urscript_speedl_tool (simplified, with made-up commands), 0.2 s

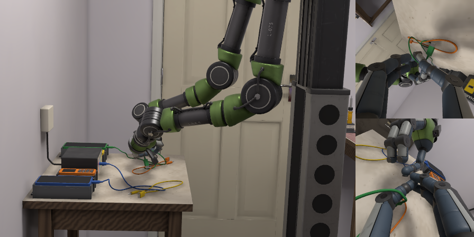R -112 448 1858, -21 20 -96, -73 -69 2, 0, tips 0 -3 144, 12 0 146, -12 0 146. L -80 437 1830, 19 43 88, -84 54 -8, 14, tips 0 17 145, 12 -14 146, -12 -14 146. Base. Camera 1347, 1 17 98, 100 -3 0

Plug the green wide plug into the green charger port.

right: speedl(in_tool([0.002, -0.001, 0.000, 0.00, 0.00, 0.00]), a=5)
right: rq_move(255)
right: set_thumb([0.000, 0.000, 0.000])
right: set_index([0.000, 0.000, 0.000])
right: set_middle([0.000, 0.000, 0.000])
left: speedl(in_tool([0.021, -0.035, 0.048, -0.54, -0.62, -0.49]), a=5)
left: rq_move(227)
left: set_thumb([0.000, -0.006, 0.000])
left: set_index([0.000, 0.000, 0.000])
left: set_middle([0.000, 0.000, 0.000])
set_base([0.000, 0.000, 0.00])
